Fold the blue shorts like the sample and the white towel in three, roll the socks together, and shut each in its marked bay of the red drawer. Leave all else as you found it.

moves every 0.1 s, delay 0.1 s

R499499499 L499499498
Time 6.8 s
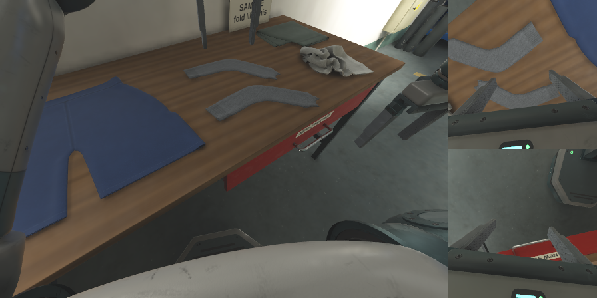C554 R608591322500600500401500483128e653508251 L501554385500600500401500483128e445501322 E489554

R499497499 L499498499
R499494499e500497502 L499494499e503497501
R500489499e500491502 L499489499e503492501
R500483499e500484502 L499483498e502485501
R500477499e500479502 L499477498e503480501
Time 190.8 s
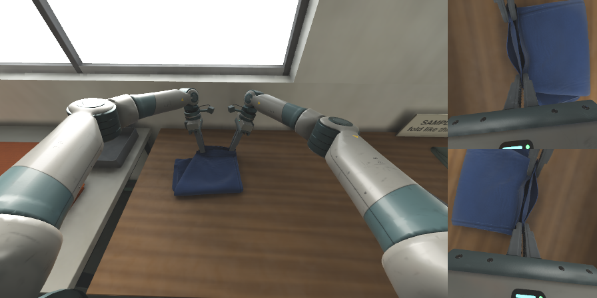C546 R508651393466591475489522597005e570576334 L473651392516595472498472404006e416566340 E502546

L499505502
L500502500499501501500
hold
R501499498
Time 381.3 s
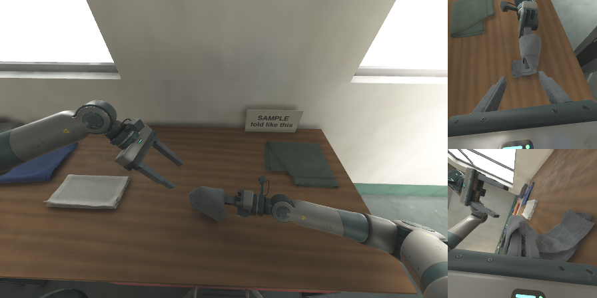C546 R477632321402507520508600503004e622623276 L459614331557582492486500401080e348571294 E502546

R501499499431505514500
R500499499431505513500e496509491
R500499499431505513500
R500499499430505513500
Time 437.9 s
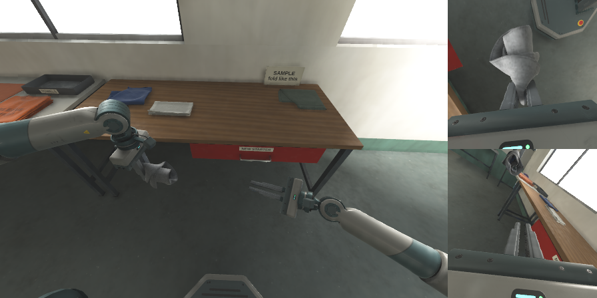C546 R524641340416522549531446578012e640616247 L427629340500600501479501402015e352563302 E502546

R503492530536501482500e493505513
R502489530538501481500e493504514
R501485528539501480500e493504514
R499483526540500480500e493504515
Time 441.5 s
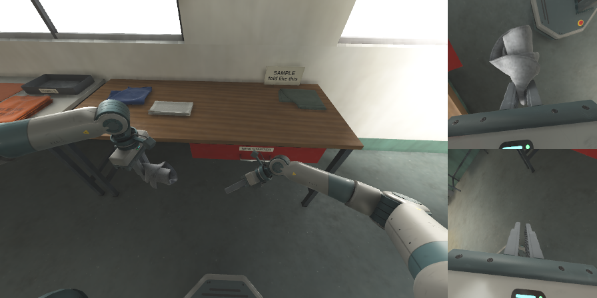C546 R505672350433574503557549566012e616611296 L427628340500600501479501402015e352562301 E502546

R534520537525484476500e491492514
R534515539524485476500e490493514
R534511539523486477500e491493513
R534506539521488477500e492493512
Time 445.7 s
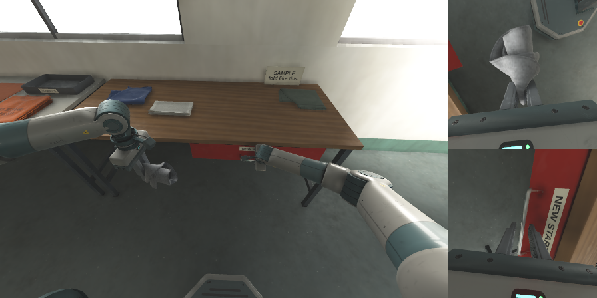C546 R545687407504582557506443582030e601607311 L427629339500600501479501402015e352562301 E502546

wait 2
R501500500
R501501501
R500502502
R500503502501500501500
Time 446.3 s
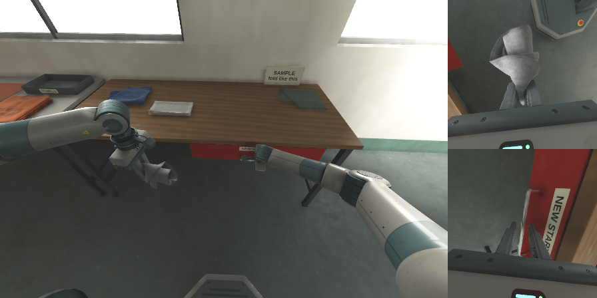C546 R546688407505582557506443582030e600608311 L427629339500600501479501402015e352562301 E502546

R500504503
R501505503
R501505503
R501505503
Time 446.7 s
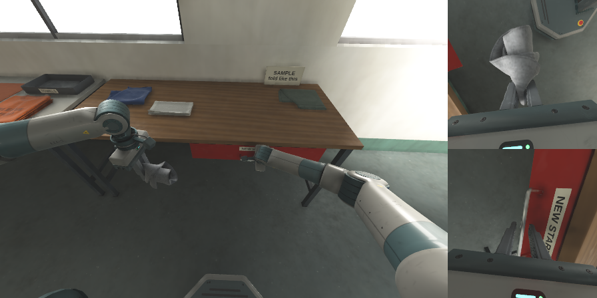C546 R546689408504582558507442581030e599609311 L427629339500600501479501402015e352563301 E502546

R500505503
R500505503
R500505503
R501505503
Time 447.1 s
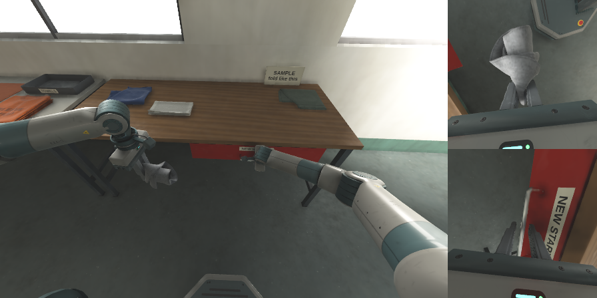C546 R546692410504582558507442581030e597609311 L427629339500600501479501402015e352562301 E502546

R501504503
R501503502
hold
hold
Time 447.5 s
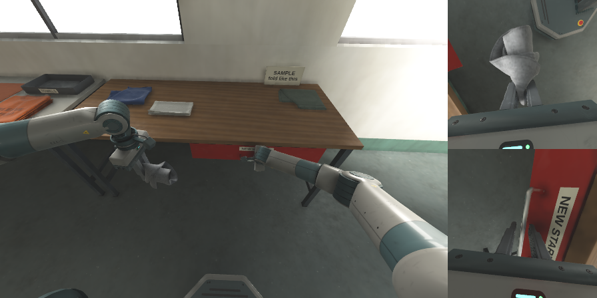C546 R546693411504582557506442581030e596610311 L427629339500600501479501402015e352562301 E502546

hold
R501499499500500500470
hold
hold
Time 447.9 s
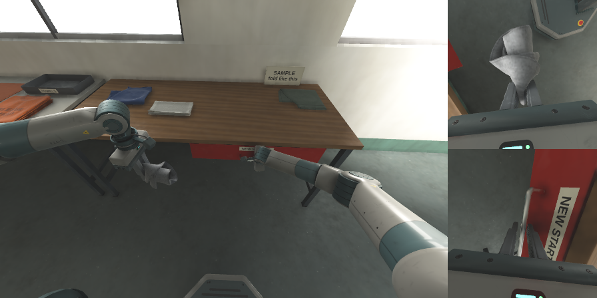C546 R546693411504582558506442581011e596609311 L427629339500600501479501402015e352562301 E502546

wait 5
R500500497
R500500495
R500500493
R500500489
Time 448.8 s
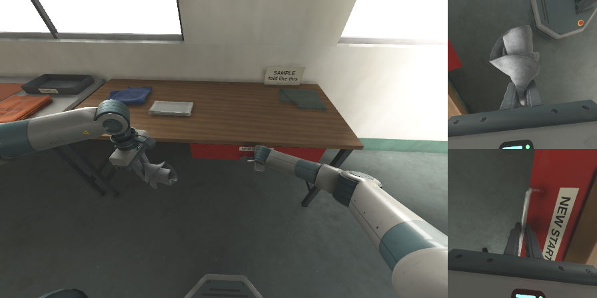C546 R546693411504582558506442581012e596609311 L427629339500600501479501402015e352562301 E502546

R500500484
R499500479
R499500475
R499500472
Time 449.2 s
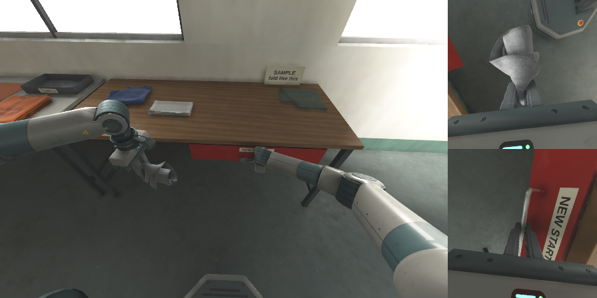C546 R546693407504581558506442581012e599610309 L427629339500600501479501402015e351562300 E502546

R499500470
R499500469
R498500467
R498500465
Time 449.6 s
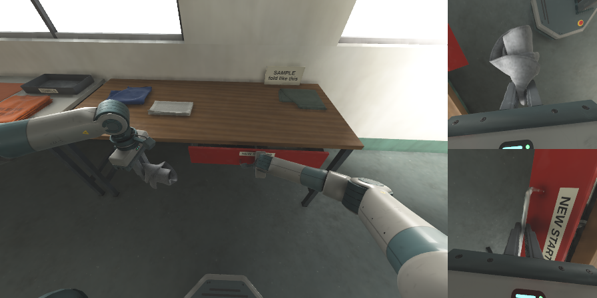C546 R545693397504581558506441581012e603612305 L427629339500600501479501402015e351562300 E502546

R498500464
R498500464
R498500464
R498500465
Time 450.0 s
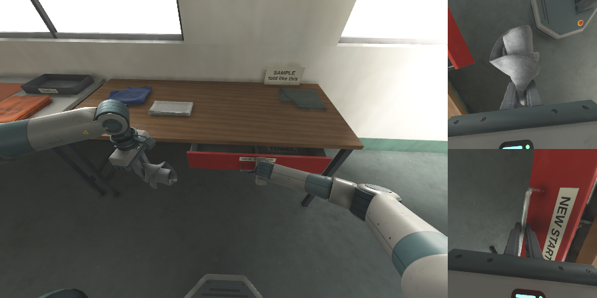C546 R544693389504581558506441581012e607614301 L427629339500600501479501402015e351562301 E502546

R498500464
R498500464
R498500464
R497500464
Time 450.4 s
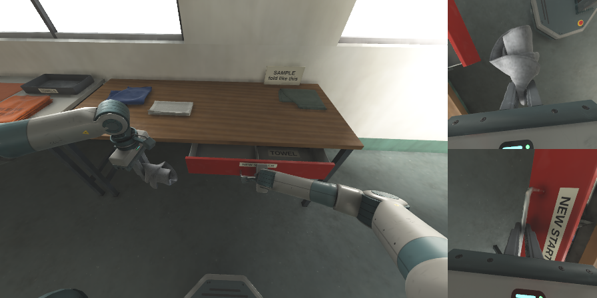C546 R543693378504581558506441581012e611616296 L427629339500600501479501402015e351562301 E502546

R497500464
R497500464
R497500465
R497500468
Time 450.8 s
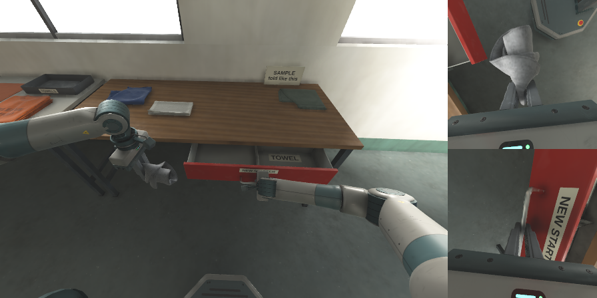C546 R543693369504581559506441581012e614609300 L427629339500600501479501402015e351562301 E502546

R498500471
R498500477
R499500482
hold
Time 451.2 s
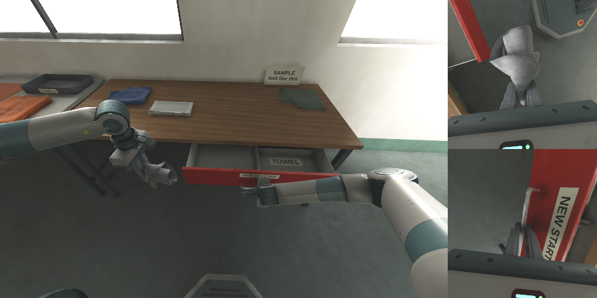C546 R542693363504581558506441581012e613598308 L427629339500600501479501402015e352562301 E502546

hold
R499500492
hold
hold
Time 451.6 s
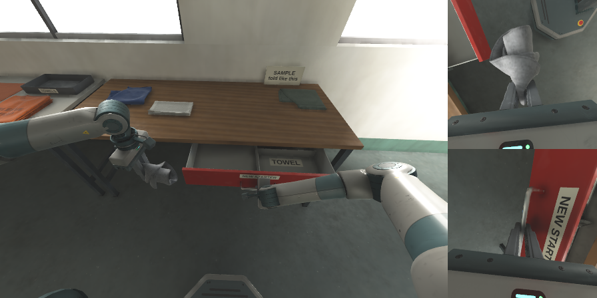C546 R542693362504581558506441581012e612597310 L427629339500600501479501402015e351562301 E502546

R499500488498501501500e476459534
R498501482496501501500e473453538
R498501473493501501500
R497501467491501501500e494485510
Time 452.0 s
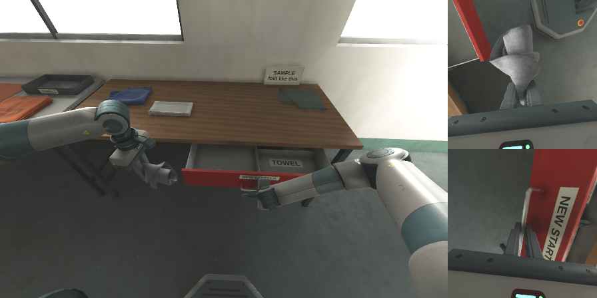C546 R542693360504582557506443582012e607586319 L427629339500600501479501402015e351563301 E502546

R497502462490501502500e508503495
R497502460490501502500e511508491 L501498498
R497502460490501502500e509506493
R497502461491501502500e507503495
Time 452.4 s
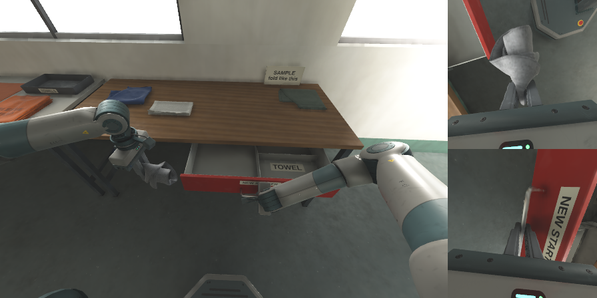C546 R541693349505587549506451587012e608586317 L427628339500600501479501402015e351562301 E502546

R497502462492501502500e506502496
R497502462493501502500e504503496
R497502461493501502500
R497502461493501502500
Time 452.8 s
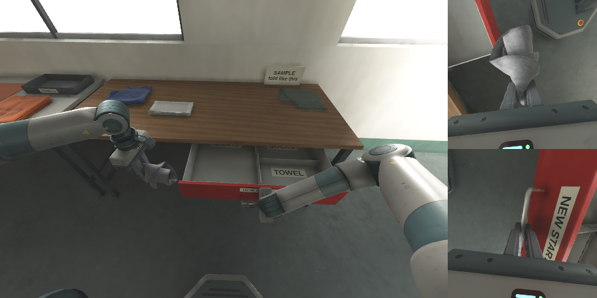C546 R541693339504590543506457590012e610587316 L427629339500600501479501402015e352563301 E502546

R497502465493501502500
R497502472
R498502481496501502500
R498502487
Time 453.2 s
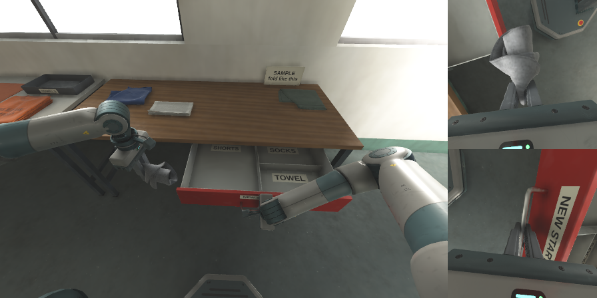C546 R540693332504592539507461592012e610589316 L427629339500600501479501402015e352563301 E502546

hold
hold
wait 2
R498502490
R498502488
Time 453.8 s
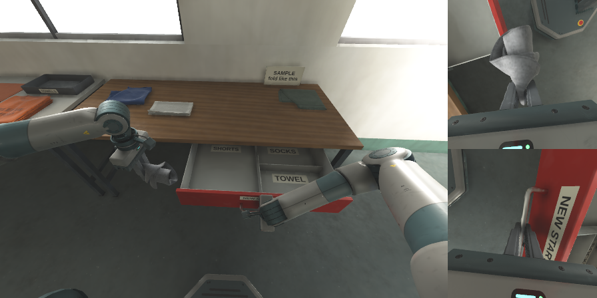C546 R540693331504592538507461592012e610589315 L427629339500600501479501402015e352563301 E502546

R498502486
R498502485497501502500
R498503485
R498503485
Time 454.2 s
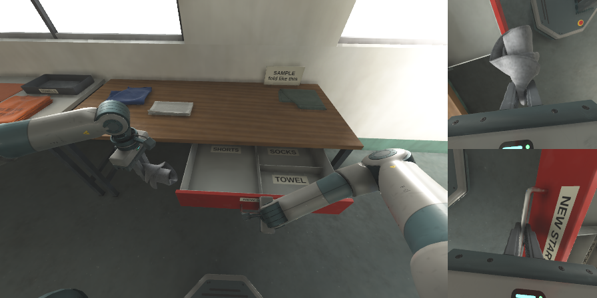C546 R540693329504593538507462592012e610590315 L427629339500600501479501402015e351563301 E502546

R498503485
R498503484e502502499
R498503484497501503500
R498503484
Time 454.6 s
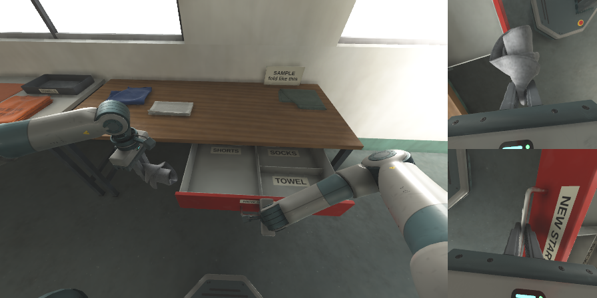C546 R540693326504593537507462592012e610590315 L427629339500600501479501402015e352563301 E502546

R498503485
R498503485497501502500
R498503484
R498503484
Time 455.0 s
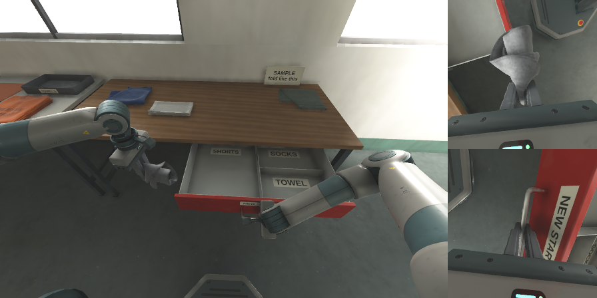C546 R540693324503593537507463593012e611591314 L427629339500600501479501402015e351563301 E502546

R498503484497501502500
R498503484
R498503484
R498503484
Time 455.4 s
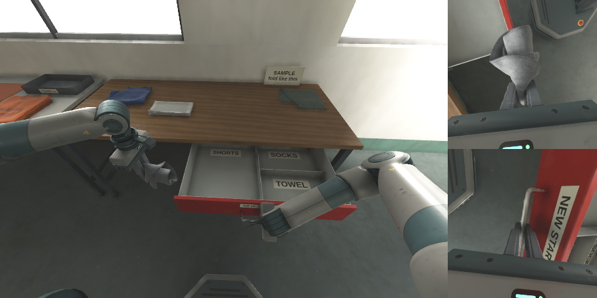C546 R540693321503593536507464593012e611592314 L427629339500600501479501402015e351563301 E502546

R498503485497501502500
R498504485
R498504485
R498504484
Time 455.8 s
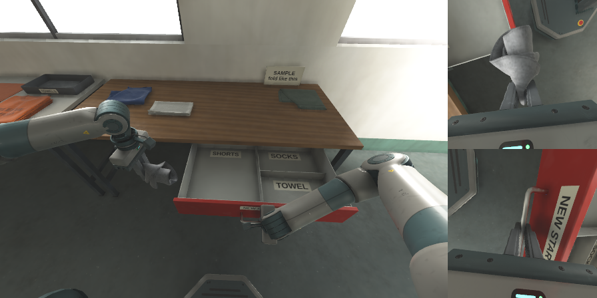C546 R539693319503593535507465593012e611593313 L427629339500600501479501402015e351563301 E502546

R498504484497501502500
R498504484
R498504484
R498504485
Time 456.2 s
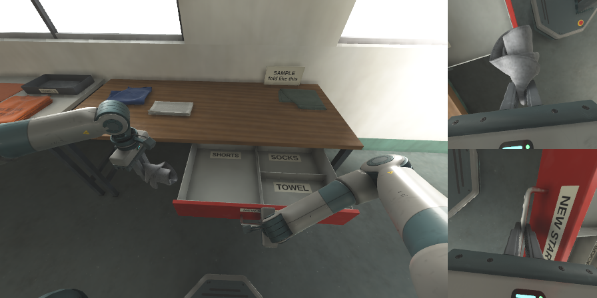C546 R539693316503594535507465593012e611594313 L427629340500600501479501402015e352563301 E502546

R498504485497501502500
R498504485e501502499
R498504484
R498504484497501503500
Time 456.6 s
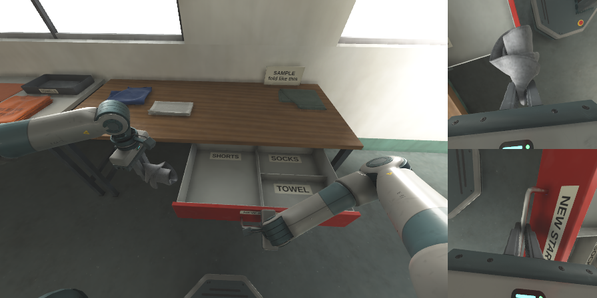C546 R539693313503594534507466594012e610594313 L427629340500600501479501402015e352563301 E502546

R498504484
R498504485
R498504485497501502500
R498504485
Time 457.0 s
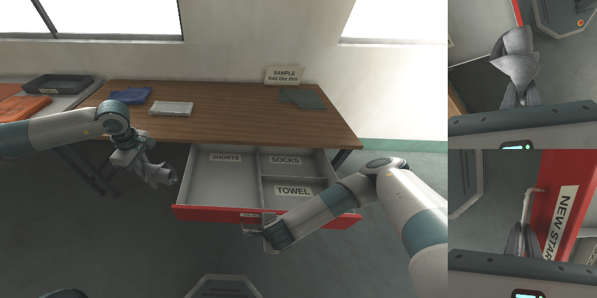C546 R539693311502594534507466594012e611595312 L427629340500600501479501402015e352563301 E502546

R498504485
R498504484497501502500
R498505484
R498505484
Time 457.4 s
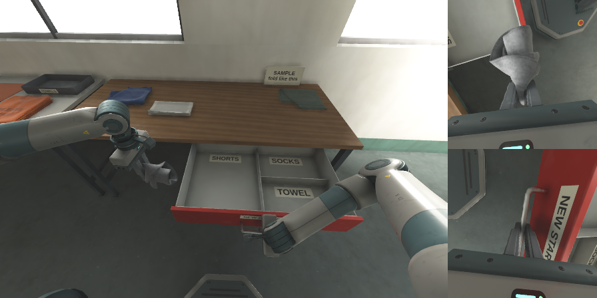C546 R539693309502594533507467594012e611596311 L427629340500600501479501402015e352563301 E502546

R498505484497501502500
R498505485
R499505485
R499505485497501502500
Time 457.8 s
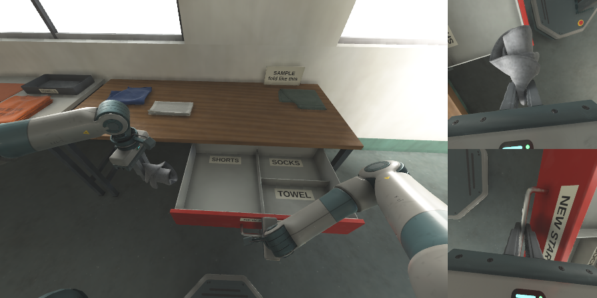C546 R538693306502595533507467594012e611598311 L427629340500600501479501402015e352563301 E502546

R499505484
R499505484
R499505484497501502500e500503498
R499505485
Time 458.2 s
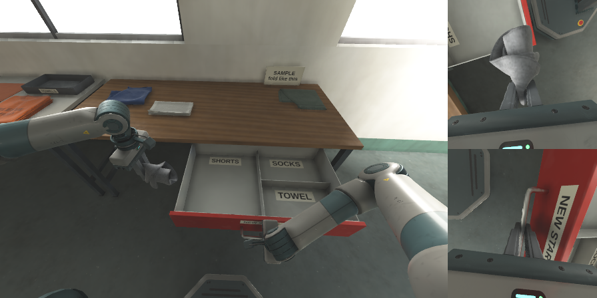C546 R538693303502595532507468595012e611599310 L427629340500600501479501402015e352563301 E502546

hold
R499505490
hold
hold
R501499499500500500500
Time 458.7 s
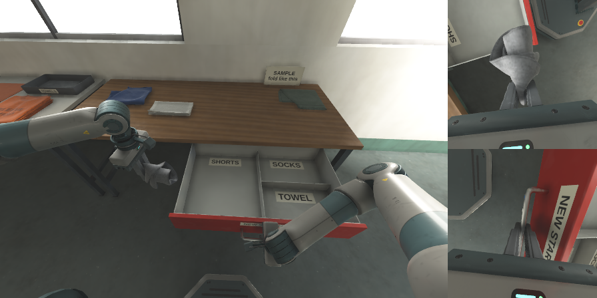C546 R538693302501595531506468595012e610599310 L427629340500600501479501402015e352562301 E502546

hold
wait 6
R500499499500500500522
hold
hold
